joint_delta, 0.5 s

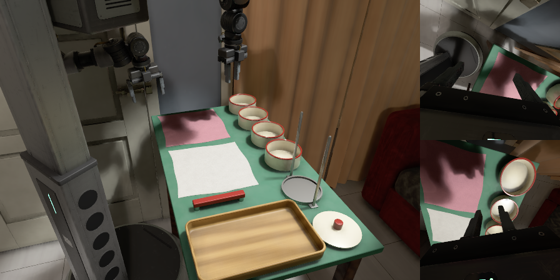R joints 87 15 -125 84 -55 0 82, 532 -166 191, 0 0 -100, 98 -20 0, 36. L joints -2 10 -42 113 13 -102 95, 332 105 121, 9 0 -100, 90 -42 8, 110. Torso joints 947. Base. Camera -404 -770 625, 67 51 -54, 60 -80 -1

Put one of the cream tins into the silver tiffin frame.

R396422480235545567200500 L500501499502500499502500 B500500500
